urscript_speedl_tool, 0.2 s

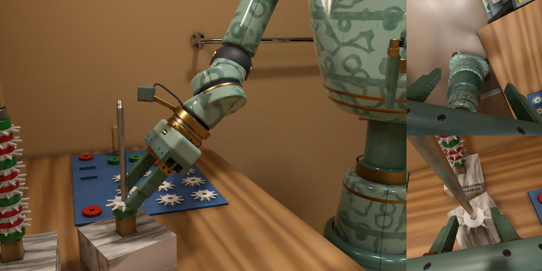R -112 264 589, -66 72 -24, -34 0 94, 57. L 325 112 557, 0 100 0, -95 0 30, 110. Base. Camera 393, 0 28 96, 100 -1 0

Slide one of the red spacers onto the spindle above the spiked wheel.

speedl(in_tool([-0.056, 0.037, -0.088, 0.00, 0.00, 0.00]), a=5) # right
rq_move(124) # right
speedl(in_tool([0.000, 0.000, 0.000, 0.00, 0.00, 0.00]), a=5) # left
rq_move(0) # left
set_base([0.000, 0.000, 0.00])
